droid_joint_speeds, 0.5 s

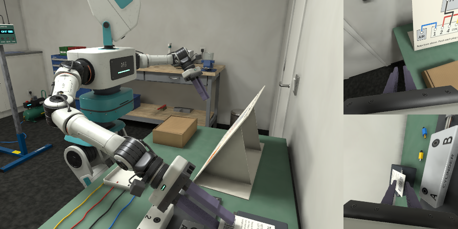R joints 71 55 -76 45 -69 22 60, 749 -561 81, 88 0 -47, -47 0 -88, 30. L joints 87 56 -75 124 -114 82 58, 513 195 149, 57 -10 -82, -17 -99 0, 18. Torso joints 334. Base. Camera 795 -984 479, -35 87 -33, 93 37 0

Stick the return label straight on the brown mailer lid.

[0.00, -0.01, 0.01, -0.02, 0.01, 0.01, -0.02, 1.00, 0.00, -0.01, 0.00, -0.01, 0.00, 0.00, 0.00, 0.86, 0.000, 0.000, 0.000, 0.000]
